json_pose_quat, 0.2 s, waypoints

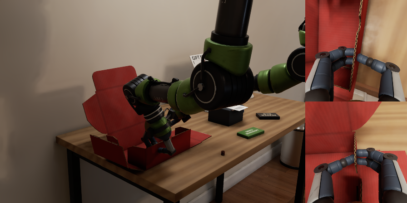R 569 -105 56, 72 5 -70, 7 -100 0, 0, tips 0 -8 127, 12 7 129, -12 7 131. L 434 60 42, 27 -32 -91, -96 -9 -26, 0, tips 0 8 125, 12 -6 128, -12 -5 128. Base. Camera -265 811 501, 67 -69 -27, -72 -70 1
{"right": {"position": [0.569, -0.105, 0.056], "rotation": [0.013, -0.920, -0.035, -0.389], "gripper": 0.000, "thumb": [0.000, -0.008, 0.127], "index": [0.012, 0.007, 0.129], "middle": [-0.012, 0.007, 0.131]}, "left": {"position": [0.434, 0.060, 0.042], "rotation": [0.022, 0.706, -0.674, 0.214], "gripper": 0.000, "thumb": [0.000, 0.008, 0.125], "index": [0.012, -0.006, 0.128], "middle": [-0.012, -0.005, 0.128]}, "base": [0.000, 0.000, 0.000]}

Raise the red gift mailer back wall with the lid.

{"right": {"position": [0.554, -0.105, 0.038], "rotation": [0.016, -0.923, -0.039, -0.382], "thumb": [0.000, 0.008, 0.116], "index": [0.012, -0.008, 0.122], "middle": [-0.012, -0.008, 0.122]}, "left": {"position": [0.434, 0.060, 0.036], "rotation": [0.022, 0.707, -0.674, 0.213], "thumb": [0.000, -0.005, 0.116], "index": [0.012, 0.007, 0.122], "middle": [-0.012, 0.007, 0.121]}}
